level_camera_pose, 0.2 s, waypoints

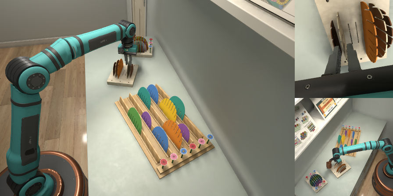R -106 682 992, 0 100 0, -99 0 15, 14. Base. Camera 792, 1 71 70, 100 -2 0
R473671498500600500401500515014 B500500500

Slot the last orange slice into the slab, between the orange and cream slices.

R473669498500600500401500515014
